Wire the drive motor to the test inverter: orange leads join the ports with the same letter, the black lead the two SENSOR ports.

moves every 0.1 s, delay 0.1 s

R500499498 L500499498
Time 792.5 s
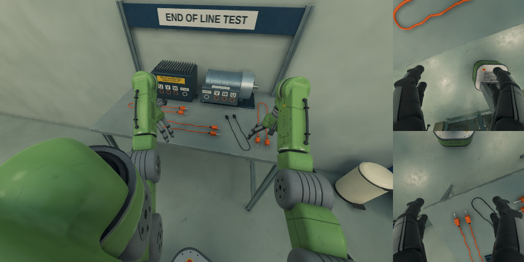C545 R578621357500600500417500556126t518426647i518574647m482574647r482426647e563586286 L454626378500600500583500444126t518574647i518426647m482426647r482574647e461591306 E534545

R500497497 L500497498
R500492497e500493501 L500492498e500493502
R500484497e500486501 L501484499e500486502
R500477498e501479501 L501477499e500480502
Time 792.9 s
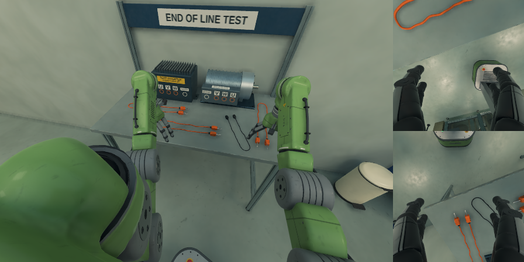C545 R578621357500600500417500556126t518426647i518574647m482574647r482426647e563585286 L454625378500600500583500444126t518574647i518426647m482426647r482574647e461590306 E534545

R500474497e501475501 L500474498e500476502
R500473497e501474501 L500473498e500475502
R500475497e501476501 L500475498e500477502
R500477498e501478501 L500477498e500479502
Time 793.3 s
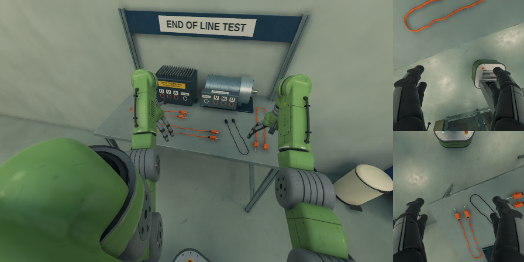C545 R578620357500600500417500556126t518426647i518574647m482574647r482426647e563585286 L454624378500600500583500444126t518574647i518426647m482426647r482574647e461589306 E534545

R500478498e501479501 L500478499e500479502
R500478498e500479501 L501478499e500479502
R500479497e500480500 L501479498e500480502
R500478497e501479501 L500478498e500480501
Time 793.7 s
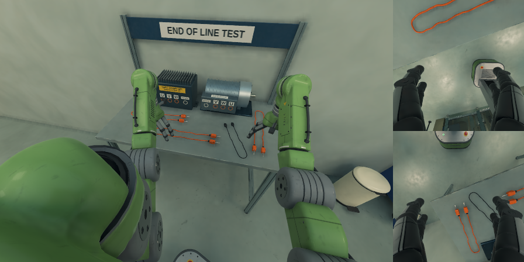C545 R578620357500600500417500556126t518426647i518574647m482574647r482426647e563585286 L454624378500600500583500444126t518574647i518426647m482426647r482574647e461589306 E534545

R500478497e501479501 L500478498e500480502
R500479497e501480501 L500478498e500480502
R500480497e501481501 L501480498e500481502
R501483498e500483500 L501483499e501483501
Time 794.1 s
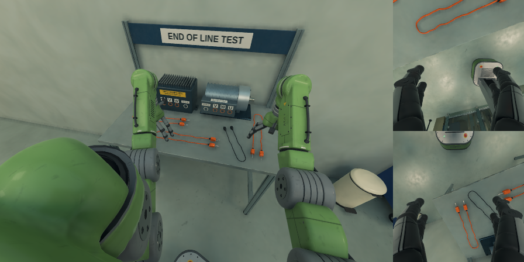C545 R578620357500600500417500556126t518426647i518574647m482574647r482426647e563585286 L454624378500600500583500444126t518574647i518426647m482426647r482574647e461589306 E534545

R501489498e500489500 L500490498e501490501
R500496497e500496500 L500496498e501497501
Re500499500 Le501500501
hold
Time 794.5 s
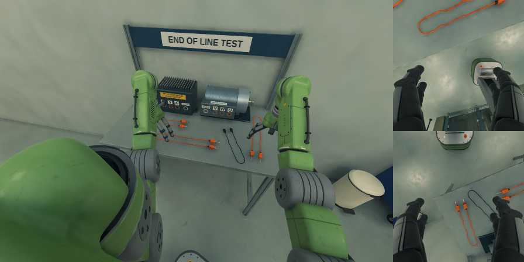C545 R578621357500600500417500556126t518426647i518574647m482574647r482426647e563585286 L454625378500600500583500444126t518574647i518426647m482426647r482574647e461590306 E534545

hold
hold
R504500492t500505500i500495500m500495500r500505500 L501499505500503500500t500494500i500506500m500506500r500494500
R510503486500501500500t500511500i500489500m500489500r500511500 L502500514500508500500t500489500i500511500m500511500r500489500
R519508475500502500500t500511500i500489500m500489500r500511500 L503503528500515500500t500489500i500512500m500512500r500488500
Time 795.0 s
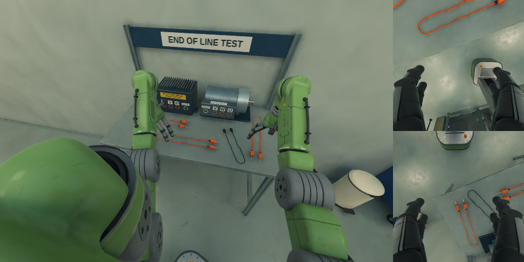C545 R579621355500600500417500556125t518430647i518570647m482570647r482430647e564587284 L454625380500600499581500442124t518570647i518430647m482430647r482570647e461589309 E534545

R526511466500503500500t500509499i500489499m500489499r500511499 L505505540501522500500t500491500i500511500m500511500r500489500
R532514459500503500500t500506500i500489500m500489500r500511500 L506506547501528500500t500494500i500511500m500511500r500489500
R535515456500503500500t500505500i500489500m500489500r500511500 L508506546502533500500t500495500i500511500m500511500r500489500
R536515454499503500500t500506500i500488500m500488500r500512500 L510507535502535500500t500495500i500511500m500511500r500489500
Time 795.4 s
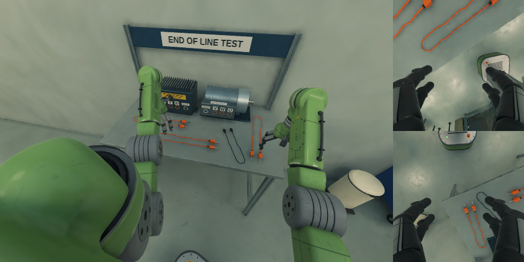C545 R590626342500600501419500559098t518442647i518555647m482555647r482445647e568593270 L456628396500600498558498418097t518558647i518445647m482445647r482555647e462587325 E534545

R536515454499504500500t500507500i500489500m500489500r500511500 L511507522502536500500t500493500i500511500m500511500r500489500
R535515453499504500500t500508500i500489500m500489500r500511500 L512508509502536500500t500492500i500511500m500511500r500489500
R535516452499504500500t500508500i500488500m500488500r500512500 L513508501502537500500t500491500i500512500m500512500r500488500e507500499
R535516452499503500500t500509500i500488500m500488500r500512500 L514508494502537500500t500491500i500512500m500512500r500488500e508501493
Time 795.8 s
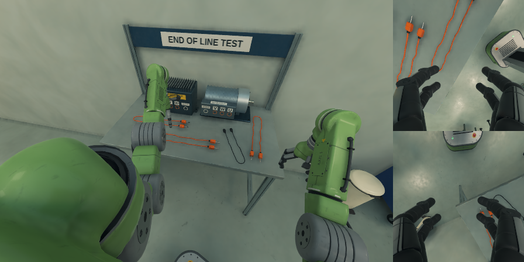C545 R602632326500600501422500563078t518449647i518543647m482543647r482457647e571598259 L460631405500600498517498401078t518551647i518457647m482457647r482543647e463586330 E534545

R534516452499503500500t500509500i500488500m500488500r500512500 L514508490501536500500t500491500i500512500m500512500r500488500
R531516452499503500500t500509500i500488500m500488500r500512500 L514509487501535500500t500492500i500512500m500512500r500488500
R529515451499504500500t500511500i500489500m500489500r500511500 L515509486501536500500t500489500i500511500m500511500r500489500
R527515449499504500500t500512500i500494500m500494500r500506500 L515508485501536500500t500488500i500506500m500506500r500494500e507511487
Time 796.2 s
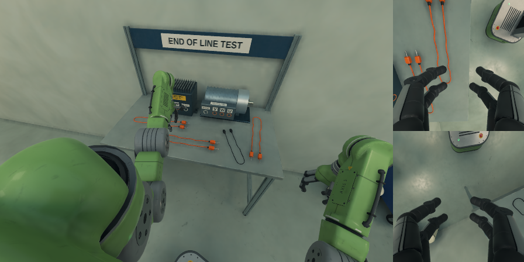C545 R616640307500600501425499566052t518461647i518529647m482529647r482471647e574606247 L466637403499600500466500406052t518539647i518471647m482471647r482529647e466589326 E534545

R526515448499503500500t500512500i500496500m500496500r500504500 L515508484500536500500t500488500i500504500m500504500r500496500
R523514447499503500500t500503499i500494498m500494498r500506498 L514508483500535501500t500496499i500507498m500507498r500493498
R521513446499503500500t500512496i500479493m500479493r500521493 L514508482500535501500t500487495i500521492m500521492r500479492
R519514445499503500500t500505500i500501500m500501500r500499500 L515509481500536500500t500495500i500499500m500499500r500501500
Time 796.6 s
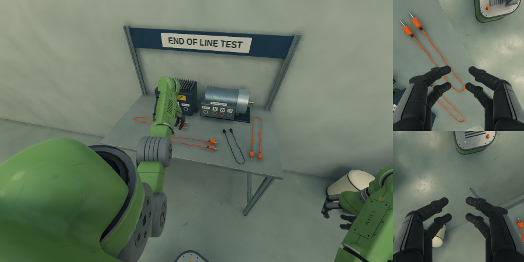C545 R626646286500600501428499570031t518474647i518521646m482521646r482479646e574610235 L472640397499600502424500436031t518526647i518479647m482479647r482521647e468592320 E534545

R518514445499503500500t500508499i500493498m500493498r500507498 L515509482500536500500t500492499i500507498m500507498r500493498
R516514445499503500500t500498502i500511503m500511503r500489503 L514509482500536500500t500502502i500489503m500489503r500511503
R516514445499503499500t500498501i500507502m500507502 L514509482500536500500i500493502m500493502r500507502
R515514445499503499500r500492502 L514509482499536500500e505511486
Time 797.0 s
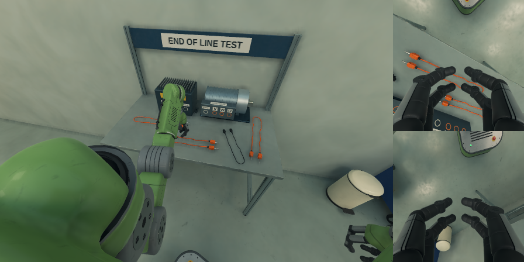C545 R634652264500600501431499573017t518481645i518514644m482514644r482486644e572615225 L478644390500600502402500482016t518518645i518486644m482486644r482513644e470595313 E534545

R515514445499503500500e498506490 L515509482500536500500e505513487
R514513447499503500500e500501492 L515509482500536500500e504513487
R514511449500503500500e499498492 L514508482500536500500e504513487
R511511453500503499500e500498493 L514510482500535500500e504514487
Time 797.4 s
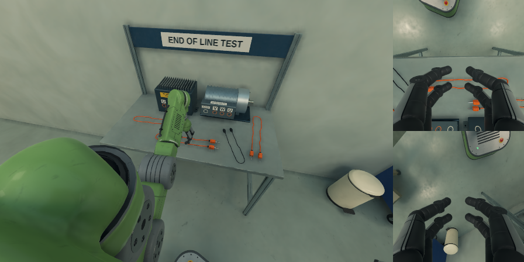C545 R640656242500600500435500576026t518479646i518521646m482521646r482479646e570616218 L484647383501600502406500533026t518521646i518479646m482479646r482521646e472598306 E534545

R510509459e498487491 L514509482500535500500e504513488
R507506470499501499500 L514509482500536500500e503512488
R504504482 L513509482500536500500e503510488
R501503491499501500500 L514511482499536500500e502509488
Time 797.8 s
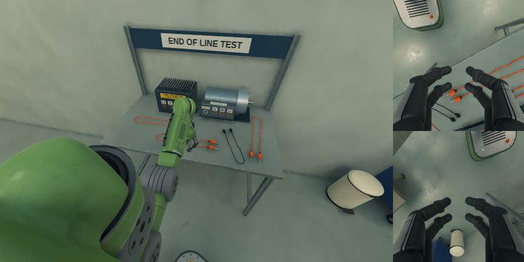C545 R644662225500600501437499577026t518479646i518521646m482521646r482479646e570615213 L491653375502600502439500579026t518521646i518479646m482479646r482521646e473606299 E534545

L514508483500536500500e502509489
L514509482500536500500e502507488
Re500499500 L514510482500536499500e502508488
Re500497500 L514509482500536499500e502507489
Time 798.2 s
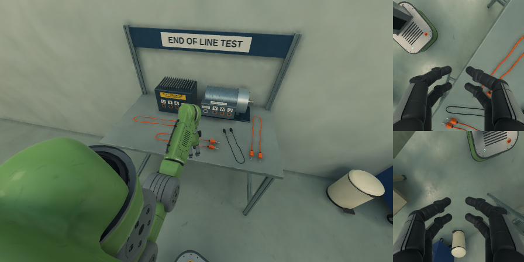C545 R645661223500600500437500578026t518479646i518521646m482521646r482479646e570614213 L497655368502600501486499599026t518521646i518479646m482479646r482521646e474608294 E534545

L513509482499535500500e502506490
Re500498500 L513508483500534500500e502507491
L512508484500531499500e501505492
L509506488500523499500e501503494
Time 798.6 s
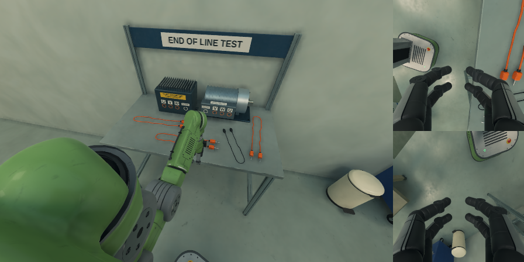C545 R645661223500600500437500578026t518479646i518521646m482521646r482479646e570613213 L503659361502600500535500594026t518521646i518479646m482479646r482521646e475611289 E534545

L505503493500515500500e501500497
L501502496500507500500e501500499
hold
hold
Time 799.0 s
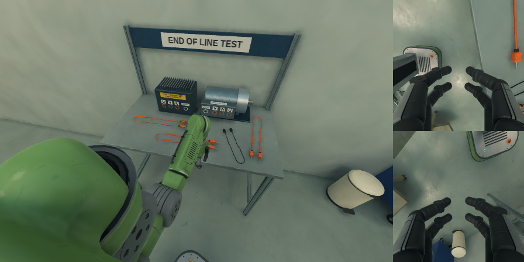C545 R645661223500600500437500578026t518479646i518521646m482521646r482479646e570613213 L505661358502600499552500585026t518521646i518479646m482479646r482521646e474611288 E534545

hold
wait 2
R499499499 L499498499
hold
hold
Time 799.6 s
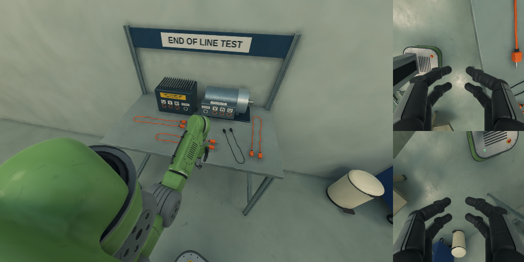C545 R645661223500600500437500578026t518479646i518521646m482521646r482479646e570613213 L505661358503600499552500586026t518521646i518479646m482479646r482521646e474611288 E534545

hold
B502500501
B506502503
R499499500 L499500500 B513504507
B521507511
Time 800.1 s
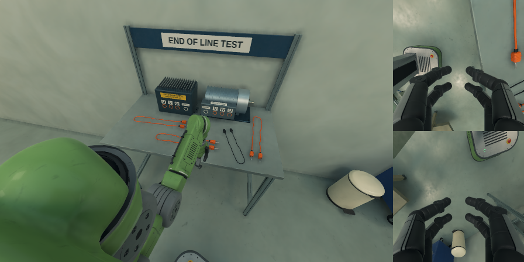C545 R645661224500600500437500578026t518479646i518521646m482521646r482479646e570613216 L505660359503600499552499586026t518521646i518479646m482479646r482521646e475611290 E534545

B529509514
B535511517
B541513520
B546515523
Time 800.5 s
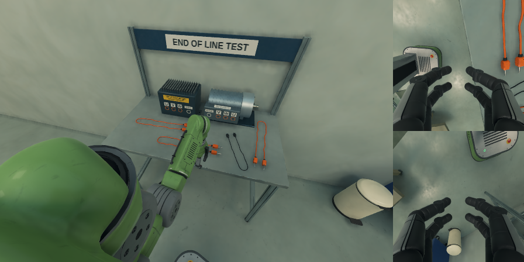C545 R645661224500600500437500578026t518479646i518521646m482521646r482479646e570613217 L505661358503600499552499586026t518521646i518479646m482479646r482521646e475611291 E534545

B551516526
B555518528
B557519529
B559520530
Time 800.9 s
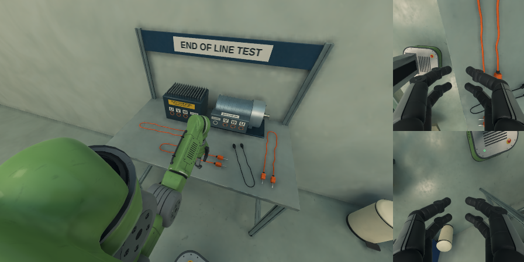C545 R644661224500600500437500578026t518479646i518521646m482521646r482479646e570613218 L504661358503600499552500586026t518521646i518479646m482479646r482521646e475611292 E534545

B561520531
B561520531
B560519530
B559519530
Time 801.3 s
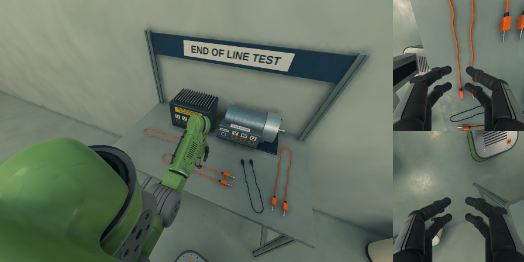C545 R644661223500600500437500578026t518479646i518521646m482521646r482479646e570613217 L504661358503600499552500586026t518521646i518479646m482479646r482521646e474611291 E534545

B557518528
B553517527
B548516525
B543515522
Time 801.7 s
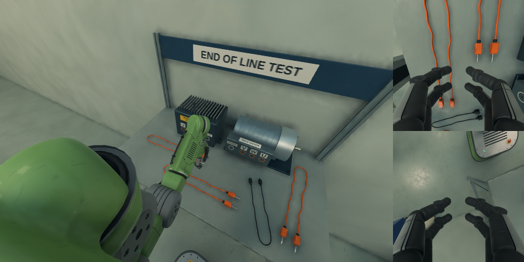C545 R644661223500600500437500578026t518479646i518521646m482521646r482479646e570613216 L504661358503600499552500586026t518521646i518479646m482479646r482521646e474611289 E534545

B538512519
B532510516
B525508513
B518506509
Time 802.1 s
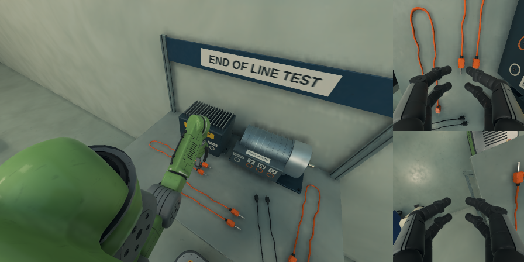C545 R644661222500600500437500578026t518479646i518521646m482521646r482479646e569613213 L504661357503600499552500586026t518521646i518479646m482479646r482521646e474611288 E534545

B511503505
hold
hold
hold
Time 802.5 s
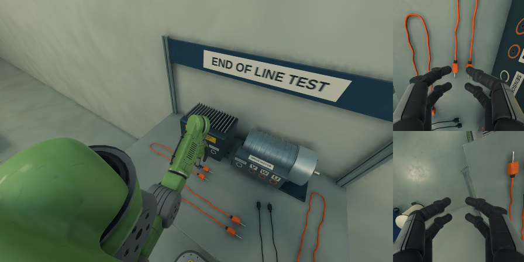C545 R644661222500600500437500578026t518479646i518521646m482521646r482479646e569613212 L504661357503600499552500586026t518521646i518479646m482479646r482521646e474611286 E534545

hold
hold
hold
hold
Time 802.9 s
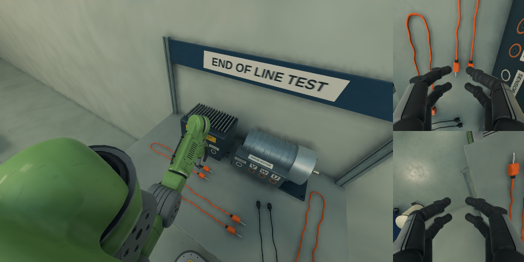C545 R645661223500600500437500578026t518479646i518521646m482521646r482479646e570613214 L505661358503600499552500586026t518521646i518479646m482479646r482521646e475611289 E534545

hold
hold
E499500
E486507
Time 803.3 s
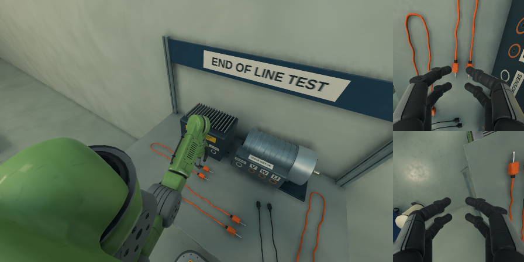C545 R644661223500600500437500578026t518479646i518521646m482521646r482479646e569613213 L504661358503600499552500586026t518521646i518479646m482479646r482521646e474611288 E534545

E458520
E425535
E399547
E391551
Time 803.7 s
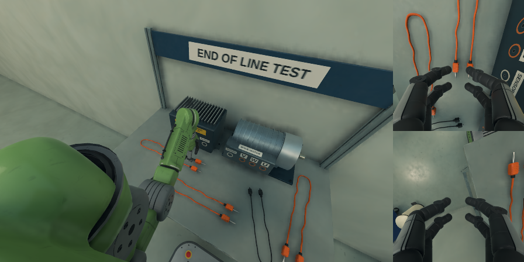C550 R643659251500600500424500565026t518479646i518521646m482521646r482479646e571611227 L481659358503600499535500594026t518521646i518479646m482479646r482521646e464609284 E523550

E404545
E436531
hold
hold
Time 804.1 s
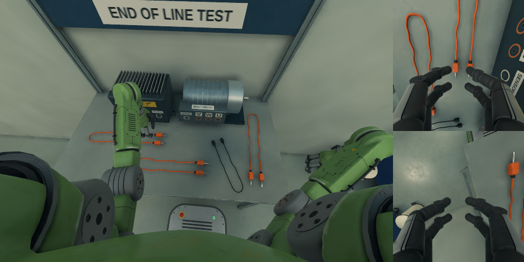C559 R626656303500600500406500535026t518479646i518521646m482521646r482479646e567608256 L437656346503600500500500600026t518521646i518479646m482479646r482521646e447606271 E503559

hold
hold
hold
hold
L500503498
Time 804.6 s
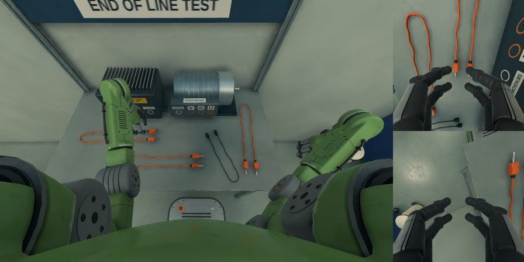C561 R623656309500600500405500530026t518479646i518521646m482521646r482479646e566607259 L432655344503600500496500600026t518521646i518479646m482479646r482521646e446606269 E500561

L500509497
L499517496500501500500
L499524495
L499527494500501500500
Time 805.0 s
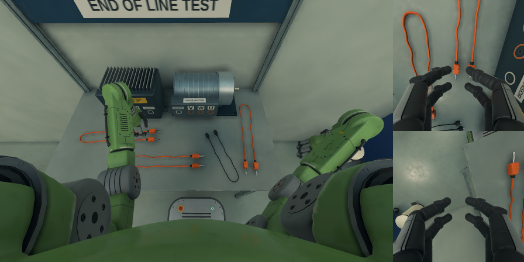C561 R623656309500600500405500530026t518479646i518521646m482521646r482479646e566607259 L432662343503600500497500600026t518521646i518479646m482479646r482521646e446609268 E500561

L499526493500501500500
L499520494
L499513496501501500500
hold
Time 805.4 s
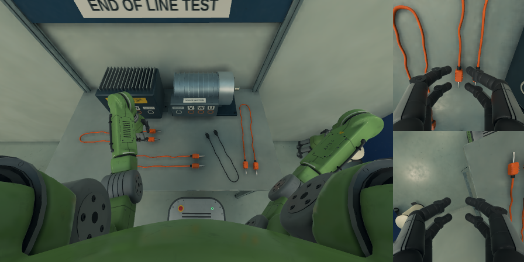C561 R623656309500600500405500530026t518479646i518521646m482521646r482479646e566607259 L432671341503600500498500600026t518521646i518479646m482479646r482521646e446613266 E500561

hold
hold
L500505500
L500510500
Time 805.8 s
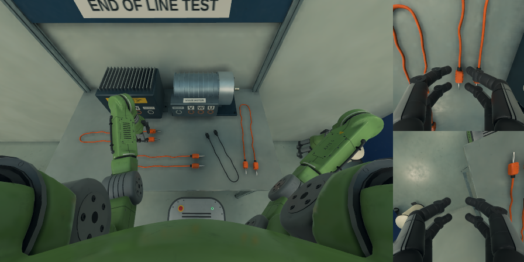C561 R623656309500600500405500530026t518479646i518521646m482521646r482479646e566607259 L432672341503600501498499600026t518521646i518479646m482479646r482521646e446613266 E500561

L499517499
L499521499500501500500
L499522499
L500518499
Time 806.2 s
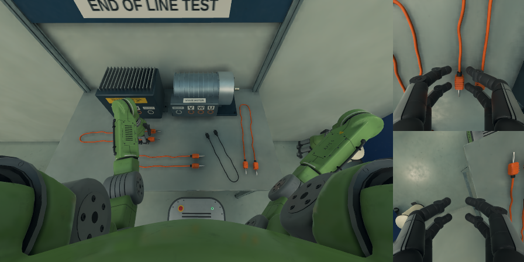C561 R623656309500600500405500530026t518479646i518521646m482521646r482479646e566607259 L432680341503600500499500600026t518521646i518479646m482479646r482521646e446616266 E500561

L500514499
L500509499t500498500i500502500m500502500r500498500
L500505499t500496500i500504500m500504500r500496500
Lt500496500m500504500r500496500
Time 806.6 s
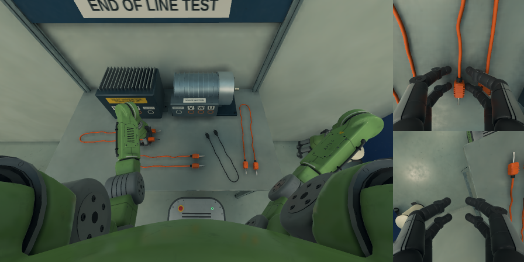C561 R623656309500600500405500530026t518479646i518521646m482521646r482479646e566608259 L432684341503600500499500600024t518519646i518479646m482481646r482519646e446618266 E500561

Lt500496500m500504500r500495500
Lt500495500i500504500m500505500r500495500
Li500505500m500499500r500501500
Lt500495500m500499500r500501500
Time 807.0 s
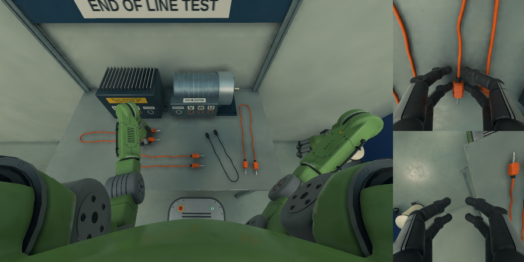C561 R623656309500600500405500530026t518479646i518521646m482521646r482479646e566608260 L432684342502600500499500600018t518514646i518480646m482483647r482517647e446618266 E500561

Lt500496500
hold
L499500500i500505500m500501500
L499495500i500502499m500502499r500497499
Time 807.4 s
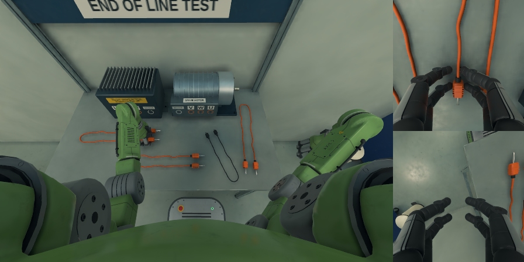C561 R623656309500600500405500530026t518479646i518521646m482521646r482479646e566608260 L432683342502600500499500600012t518510646i518482647m482482647r482518647e446618267 E500561

L499485500t500487494i500519492m500521491r500479491
L500476499t500475486i500533481m500537480r500463480
L500472498t500471480i500540473m500545469r500455469
L500473498t500473482i500537476m500543472r500458472
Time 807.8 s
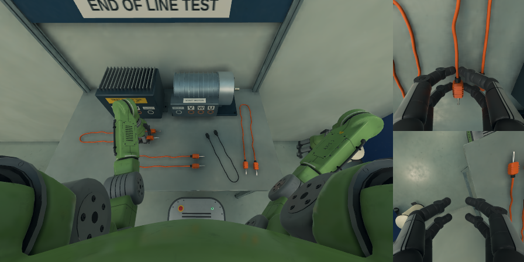C561 R623656309500600500405500530026t518479646i518521646m482521646r482479646e566607259 L432677341503600500499500600002t518506645i518488644m482484646r482515646e446616265 E500561

L499479499
L500487499t500474483i500536477m500542473r500459473
Lr500460474
L500498500i500535478m500541474
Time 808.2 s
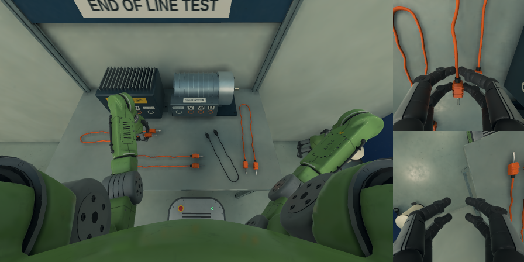C561 R623656309500600500405500530026t518479646i518521646m482521646r482479646e566607259 L432670341503600500499500600002t518506645i518488644m482484646r482514646e446613266 E500561

Lt500475483
hold
Lt500475484r500460475
L499499499500499500500
L497498500500496500500
L494496502500492500500
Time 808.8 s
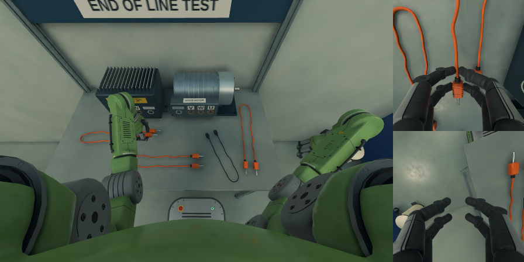C561 R623656309500600500405500530026t518479646i518521646m482521646r482479646e566607259 L432669341503600500499500600002t518506645i518488644m482484646r482514646e446613266 E500561

L489492504500484499500
L484489507500476499500
L480486509501471499500
L478486510501469500500
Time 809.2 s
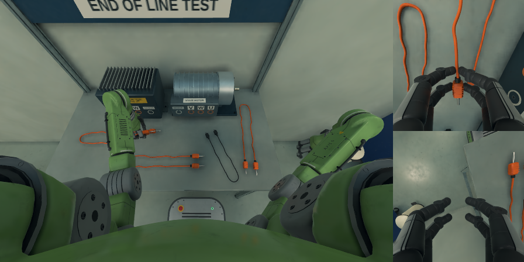C561 R623656309500600500405500530026t518479646i518521646m482521646r482479646e566607259 L427666344504600501473500596002t518506645i518488644m482484646r482514646e444612270 E500561

L477489509500468500500
L478494509500468499500
L478500510501468499500
L478505510501468500500e491502511
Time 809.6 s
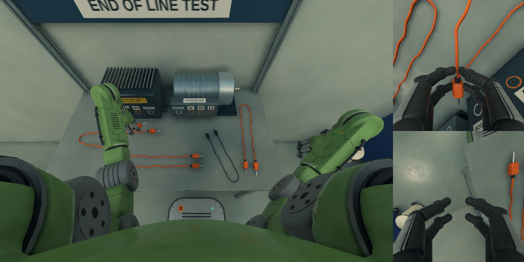C561 R623656309500600500405500530026t518479646i518521646m482521646r482479646e566607259 L418663348504600503433500574002t518506645i518488644m482484646r482514646e440612275 E500561

L478509510501467500500
L479510510501467500500
L479510510501468500500
L480510509501470500500
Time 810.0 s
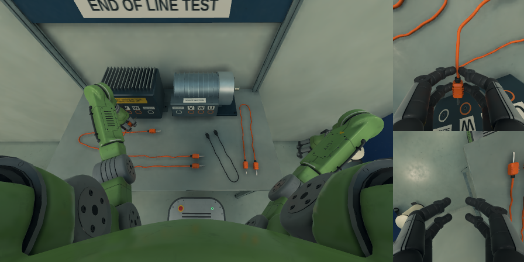C561 R623656309500600500405500530026t518479646i518521646m482521646r482479646e566607259 L409666353502600505407500536002t518506645i518488644m482484646r482514646e436614280 E500561

L484508507501476500500
L489505504501483501500
L494502501501491501500
hold
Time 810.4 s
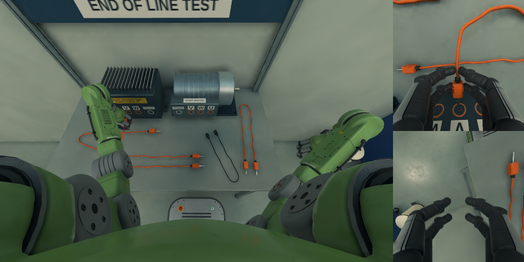C561 R623656309500600500405500530026t518479646i518521646m482521646r482479646e566607259 L403670356501600506400500507002t518506645i518488644m482484646r482514646e434615282 E500561

L500499499
hold
hold
hold
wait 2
